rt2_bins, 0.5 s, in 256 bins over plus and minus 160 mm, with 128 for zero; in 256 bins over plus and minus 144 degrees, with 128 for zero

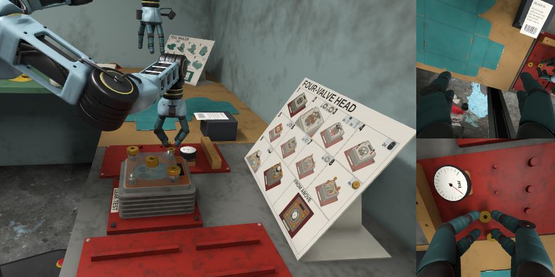R 479 -163 855, 0 0 -100, -93 38 0, 17, tips 18 -17 131, 19 16 131, -19 17 131, -19 -17 131. L 518 135 1090, 0 0 -100, 0 -100 0, 112, tips 19 66 131, 19 -66 131, -19 -66 131, -19 66 131. Base. Camera 155 -934 1213, 47 80 -38, 87 -48 7

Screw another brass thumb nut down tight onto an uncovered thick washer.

0 128 128 122 128 128 128 216 128 128 128 128 128 128 128 128 128 128 128 128 128 128 128 128 128 128 0 128 128 128 128 128 128 128 128 128 128 128 128 128 128 128
